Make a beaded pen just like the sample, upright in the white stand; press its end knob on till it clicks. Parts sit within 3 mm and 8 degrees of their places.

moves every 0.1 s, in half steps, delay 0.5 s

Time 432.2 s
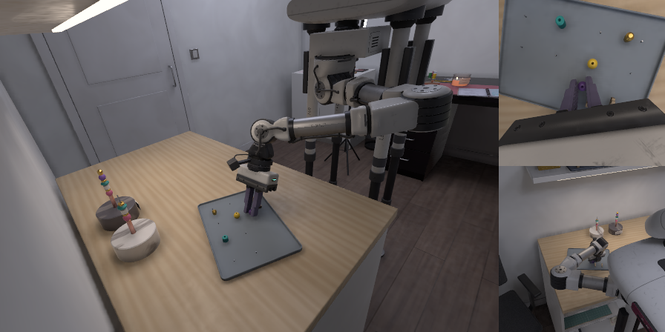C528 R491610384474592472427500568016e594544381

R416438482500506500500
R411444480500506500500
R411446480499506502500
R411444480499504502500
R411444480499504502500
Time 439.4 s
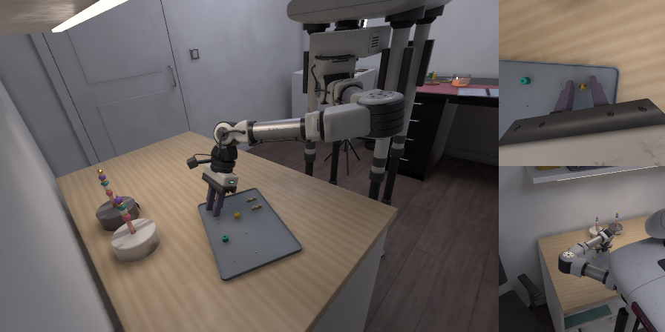C528 R464610387468591475440500580030e569544379

hold
hold
hold
R498476499
R493450497
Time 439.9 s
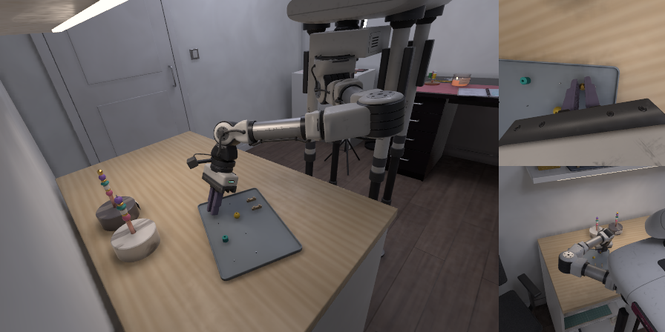C528 R464610387468591475440500580012e569544379

R478426491
R459416483
R442416473500502500500
R433422470
R430428466
R428428465500502500500
R426430465
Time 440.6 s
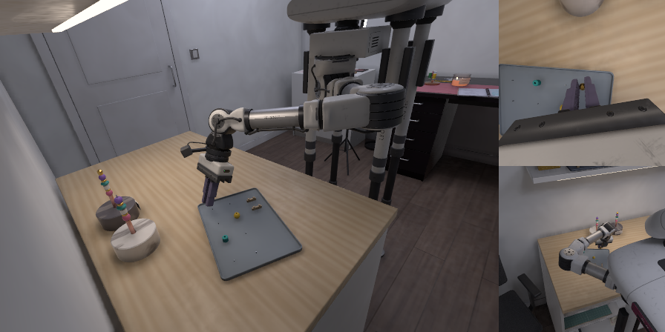C528 R460597385468592475440500580012e566537379

R424434464
R419444462499502502500
R415458460
R426478465
R444494472
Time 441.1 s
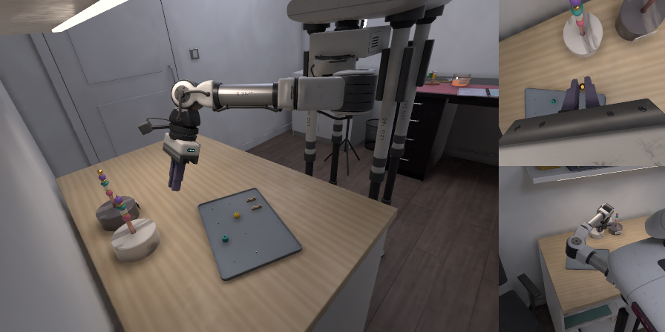C528 R442578376468592477441500581012e549530383

R470500483
hold
hold
hold
R486500488
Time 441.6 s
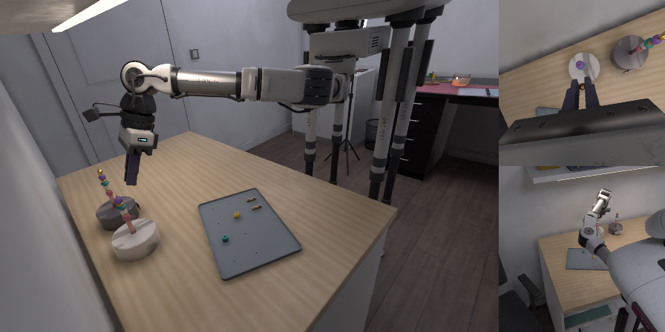C528 R423569367468592477442500581012e530528391

R473500478
R472502479
R482504486499500502500
R492506492
R497508497
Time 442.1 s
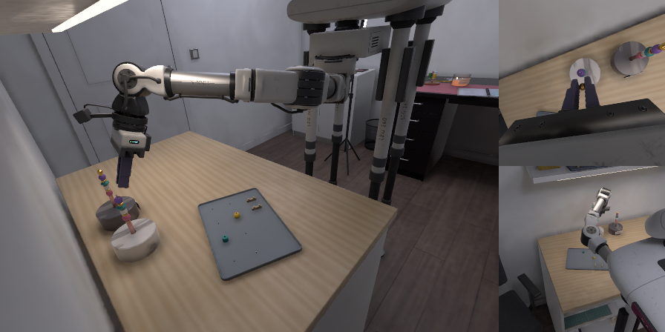C528 R421569365468592477442500581012e528528392

R498510499
R500510500
R502510501
R502510501
R502508501
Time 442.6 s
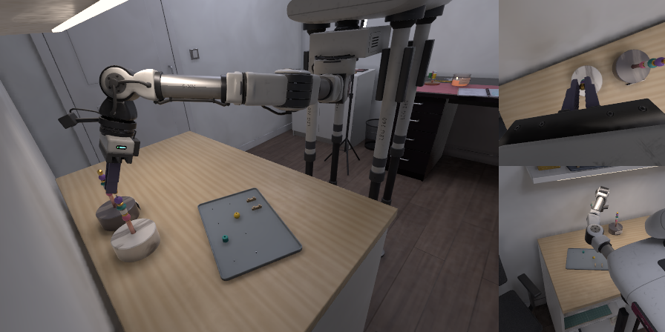C528 R417571362467592477442500581012e523530394

R502506501
R500506500
hold
hold
R502504501
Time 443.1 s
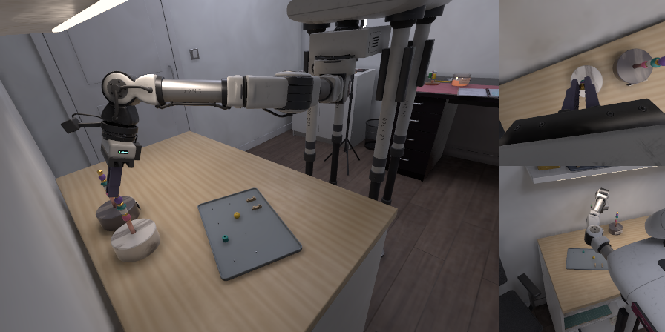C528 R417573362467592477442500581012e523531394

R504504502
R504504502
hold
hold
hold
R500504500501500498521
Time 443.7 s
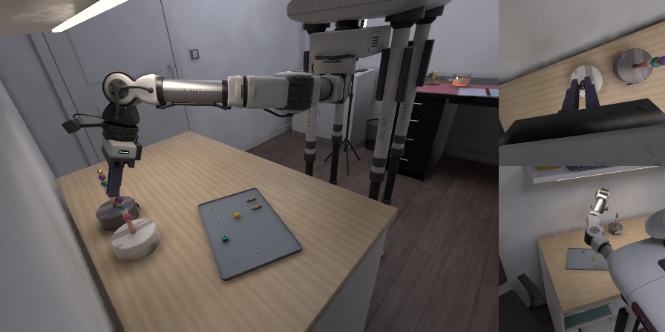C528 R417573362467592476442500581012e524531393

hold
hold
hold
hold
hold
hold
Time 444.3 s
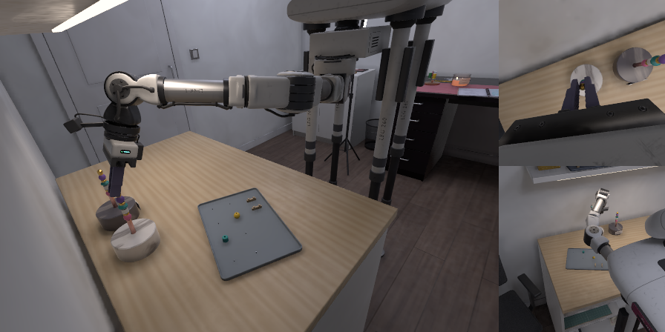C528 R417573362468592477442500581020e524531393

hold
R498508499
R496516498
R496522498
R496520498
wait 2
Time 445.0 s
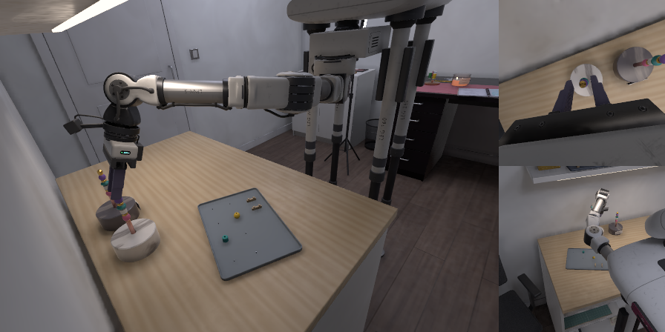C528 R417574362468592477442500581033e524531393

hold
R500500500500500500497
hold
hold
hold
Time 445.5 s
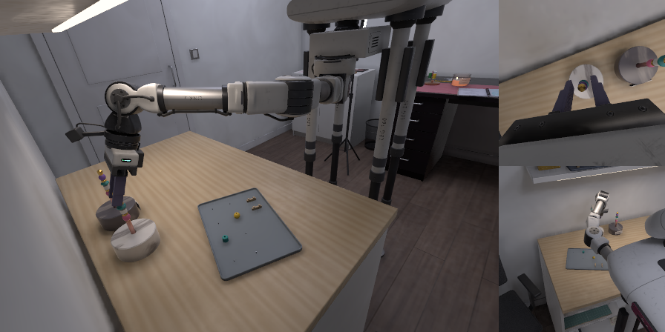C528 R417577362468592477442500581033e523533393

hold
R500502500500500500497
hold
R500500500500500500497
hold
R500500500500500500497
hold
R500500500500500500497
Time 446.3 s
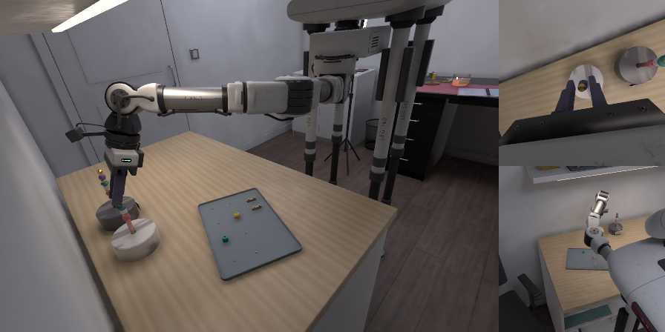C528 R417578362468592477442500581027e523533393

hold
R500500500500500500497
hold
R500500500
hold
